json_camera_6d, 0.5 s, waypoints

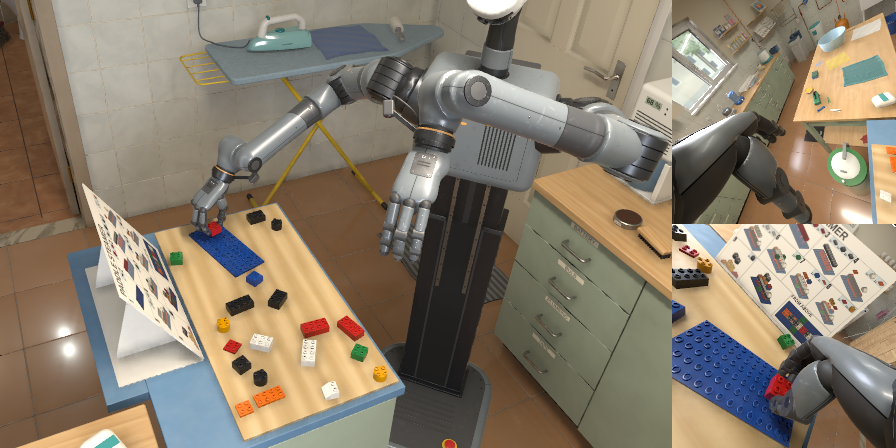R -340 5 1804, -2 78 62, -74 40 -53, 25, tips 17 24 124, 25 66 125, 6 66 124, -13 42 57. L 108 7 1057, -5 79 62, 35 -56 75, 96, tips 17 13 122, 29 -106 123, 6 -107 125, -18 -107 121. Camera 1191, 5 -79 -62
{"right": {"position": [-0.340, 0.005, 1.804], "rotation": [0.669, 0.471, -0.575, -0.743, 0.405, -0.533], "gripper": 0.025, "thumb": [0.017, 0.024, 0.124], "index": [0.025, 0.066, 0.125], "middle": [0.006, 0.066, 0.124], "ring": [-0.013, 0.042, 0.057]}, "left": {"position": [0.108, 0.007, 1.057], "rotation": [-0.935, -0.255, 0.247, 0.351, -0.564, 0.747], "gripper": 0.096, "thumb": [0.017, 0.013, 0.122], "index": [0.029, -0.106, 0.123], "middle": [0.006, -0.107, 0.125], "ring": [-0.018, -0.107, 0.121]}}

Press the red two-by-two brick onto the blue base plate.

{"right": {"position": [-0.341, 0.009, 1.807], "rotation": [0.669, 0.476, -0.571, -0.743, 0.401, -0.536], "gripper": 0.010, "thumb": [0.021, 0.057, 0.112], "index": [0.023, 0.047, 0.119], "middle": [0.006, 0.051, 0.118], "ring": [-0.013, 0.043, 0.056]}, "left": {"position": [0.108, 0.008, 1.056], "rotation": [-0.935, -0.254, 0.246, 0.350, -0.565, 0.747], "gripper": 0.096, "thumb": [0.017, 0.013, 0.122], "index": [0.029, -0.106, 0.123], "middle": [0.006, -0.107, 0.125], "ring": [-0.018, -0.107, 0.121]}}
